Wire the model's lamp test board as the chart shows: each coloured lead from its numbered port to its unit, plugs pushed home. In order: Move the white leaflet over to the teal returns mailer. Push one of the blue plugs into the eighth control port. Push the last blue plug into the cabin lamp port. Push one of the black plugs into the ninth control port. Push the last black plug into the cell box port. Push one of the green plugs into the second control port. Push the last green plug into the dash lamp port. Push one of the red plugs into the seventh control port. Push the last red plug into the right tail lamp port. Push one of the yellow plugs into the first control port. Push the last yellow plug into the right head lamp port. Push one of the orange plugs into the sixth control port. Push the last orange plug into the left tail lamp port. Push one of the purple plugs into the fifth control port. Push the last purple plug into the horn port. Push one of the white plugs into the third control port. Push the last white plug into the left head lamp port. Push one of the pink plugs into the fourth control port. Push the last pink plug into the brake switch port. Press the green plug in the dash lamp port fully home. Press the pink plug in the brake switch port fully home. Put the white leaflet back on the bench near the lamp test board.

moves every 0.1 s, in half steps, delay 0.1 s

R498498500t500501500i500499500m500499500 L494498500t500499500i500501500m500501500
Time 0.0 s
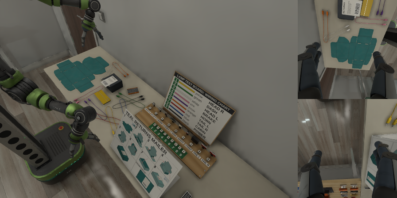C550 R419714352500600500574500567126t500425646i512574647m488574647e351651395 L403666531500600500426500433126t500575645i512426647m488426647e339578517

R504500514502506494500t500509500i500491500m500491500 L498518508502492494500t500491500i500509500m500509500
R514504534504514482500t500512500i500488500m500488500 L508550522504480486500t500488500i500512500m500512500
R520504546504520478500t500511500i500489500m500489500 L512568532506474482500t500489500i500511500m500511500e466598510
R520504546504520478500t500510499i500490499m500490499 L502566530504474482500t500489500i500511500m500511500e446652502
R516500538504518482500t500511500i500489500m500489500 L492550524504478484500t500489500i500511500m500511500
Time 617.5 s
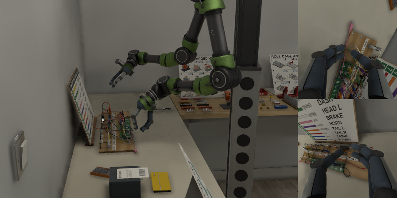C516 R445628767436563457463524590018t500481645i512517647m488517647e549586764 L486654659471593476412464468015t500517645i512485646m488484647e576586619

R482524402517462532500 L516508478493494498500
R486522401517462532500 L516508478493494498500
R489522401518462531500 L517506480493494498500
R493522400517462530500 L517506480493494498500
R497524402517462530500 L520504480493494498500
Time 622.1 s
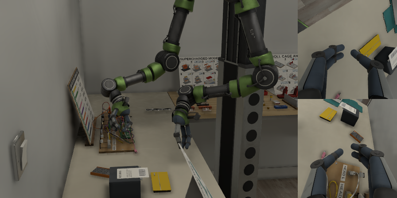C516 R466650643505552415415458469018t500481645i512517647m488517647e521587723 L531655607502588453446461425015t500517645i512485646m488484647e617584619

R598552532510462500500
R571560512507472500500
R538566491
R512552483
R500532487
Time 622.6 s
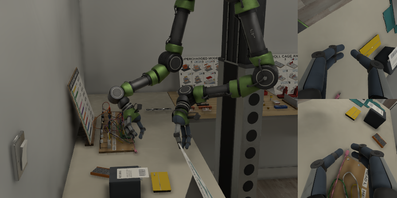C516 R483661648523557421423461449018t500481645i512517647m488517647e524588723 L531655607502588453446461425015t500517645i512485646m488484647e617584620

R499512496
hold
hold
hold
R497516492500498500500
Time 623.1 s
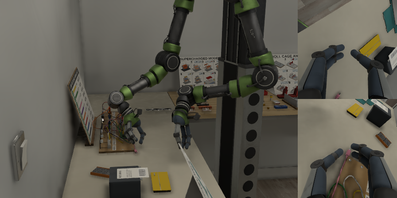C516 R483665646524557422424461448018t500481645i512517647m488517647e522587720 L531655607502588453446461425015t500517645i512485646m488484647e617584619

R492534483500496500500
R492542476
R495536476
R498526484
R501518492
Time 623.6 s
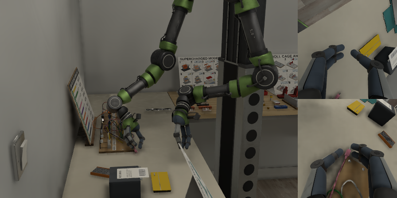C516 R482671643525557422425461447018t500481645i512517647m488517647e515584715 L531655607502588453446461425015t500517645i512485646m488484647e617584620

R502514499
R501512502
hold
R498508501
R500508500501500502500
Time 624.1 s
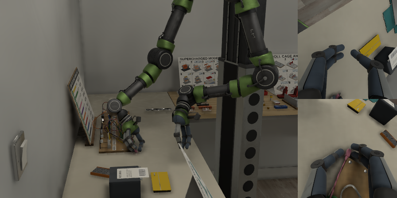C516 R482673642526557422425461447016t500483645i512517647m488517647e511582713 L532655607502588453446461425015t500517645i512485646m488484647e617584620

hold
R500506500t500496502
hold
Rt500498501m500491500
Rt500508500m500481492
Rt500518496
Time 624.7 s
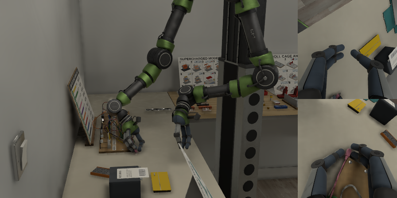C516 R482674642526557422425461447013t500485644i512517647m488514647e511581712 L531655607502588453446461425015t500517645i512485646m488484647e617584620

Rm500486492
Rm500481490
Rm500480490
hold
hold
hold
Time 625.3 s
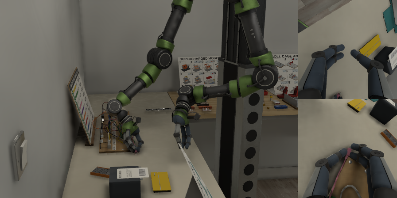C516 R482674642525557422425461447005t500492645i512517647m488511645e511581712 L531655607502588453446461425015t500517645i512485646m488484647e617584620

hold
R501486502
R501468502
R500438500
R498416504500498503500
R484414519502494513500
R466424538507488527500
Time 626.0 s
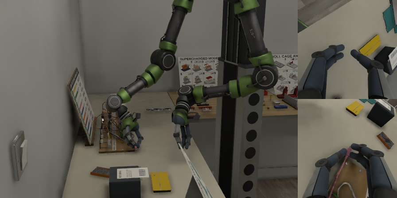C516 R481667642525558422425461447005t500491645i512517647m488511645e517585716 L531655607502588453446461425015t500517645i512485646m488484647e617584619

R452440553512484536500
R448450561515480541500
R450456564520480540500
R456462565523480541500
R459464565525482541500
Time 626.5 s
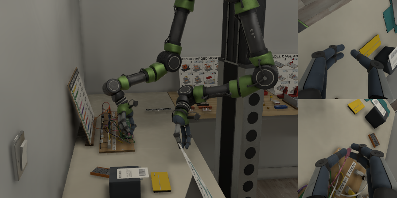C516 R473655651519568429441451436005t500491645i512517647m488511645e524587722 L531655607502588453446461425015t500517645i512485646m488484647e617584620

R462470566527482540500
R464472566529482539500
R466476565530482537500
R468478568532480536500
R471480569533480535500
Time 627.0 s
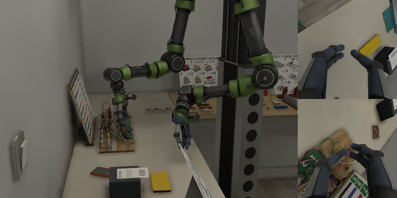C516 R465650664507583445463450421005t500491645i512517647m488511645e528589725 L531655607502588453446461425015t500517645i512485646m488484647e617584620

R472482570535480534500
R475484573534480532500
R474484576534480532500
R477486579535480531500
R476488582535480531500
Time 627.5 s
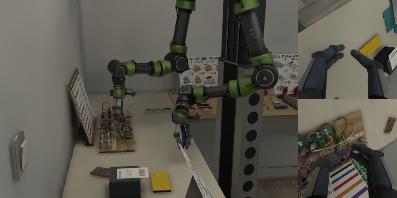C516 R458646678493593464485463408005t500491645i512517647m488511645e533590727 L531655607502588453446461425015t500517645i512485646m488484647e617584620

R476490585537478530500
R478492591539480529500
R479492593539480529500
R480494597539482529500
R481494599539480529500
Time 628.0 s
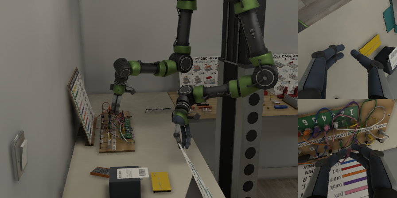C516 R453645695478596485504486401005t500491645i512517647m488511645e540591731 L531655607502588453446461425015t500517645i512485646m488484647e617584620

R481498599539482529500
R481500599539482529500
R481506596539482529500
R482512593540480530500
R483522588537478530500
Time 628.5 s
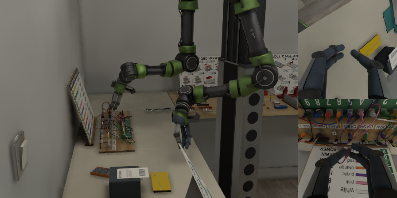C516 R448644715460592506517513402005t500491645i512517647m488511645e548591736 L531655607502588453446461425015t500517645i512485646m488484647e617584620

R486530578534478529500
R491526554524482522500
R497516530
hold
hold
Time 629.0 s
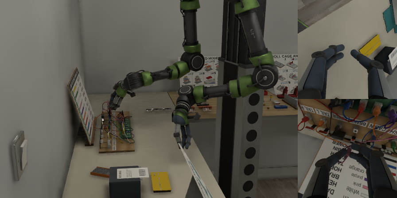C516 R445648729444581517525536410005t500491645i512517647m488510645e556590740 L531655607502588453446461425015t500517645i512485646m488484647e617584620

hold
hold
R503522500
R503546500
R503566498
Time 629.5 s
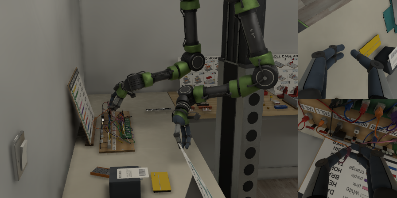C516 R445650729443581517525537410005t500491645i512517647m488510645e556590740 L531655607502588453446461425015t500517645i512485646m488484647e617584620

R503570498
R503552498
hold
hold
hold
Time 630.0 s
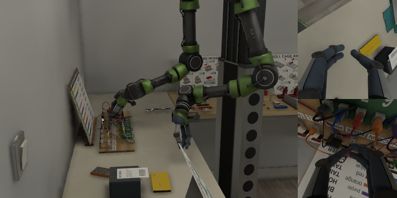C516 R445660729443580517525537410005t500491645i512517647m488510645e553590739 L531655607502588453446461425015t500517645i512485646m488484647e617584620

hold
R501508502503500500500
R501516502506500501500
R503522500
R502522499
R501520502
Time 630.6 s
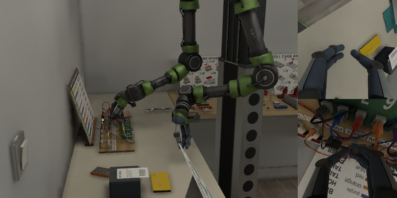C516 R445662729443580519525539411005t500491645i512517647m488510645e552591738 L531655607502588453446461425015t500517645i512485646m488484647e617584620

R500518500
R501516502
R501516502
R501516504
R502518506
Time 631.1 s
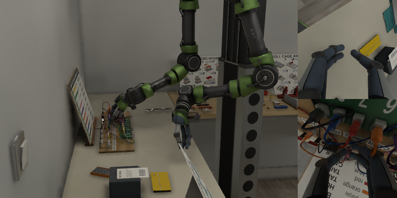C516 R445666729443580519525539411005t500491645i512517647m488510645e551591737 L531655607502588453446461425015t500517645i512485646m488484647e617584620

hold
R505514504
R504514502
R503514500
R498514501
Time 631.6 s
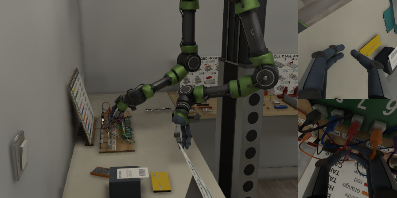C516 R445667729442579519525539411005t500491645i512517647m488510644e550591737 L532655606502588453446461425015t500517645i512485646m488484647e617584620

R497512502
R496512505
R498510507
hold
R504512505
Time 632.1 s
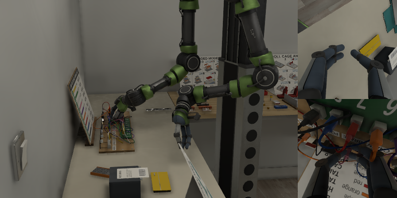C516 R445668729442580519525539411006t500490645i512517647m488509644e549591737 L531655607502588453446461425015t500517645i512485646m488484647e617584620

hold
hold
hold
R502502503
R501496502
